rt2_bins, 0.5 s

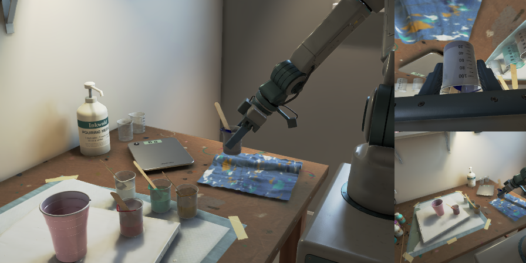R 463 -174 130, 58 20 -79, -32 95 1, 52. Camera 36 798 562, 45 -82 -36, -88 -48 0

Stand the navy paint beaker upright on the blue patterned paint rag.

0 119 101 68 128 128 124 139
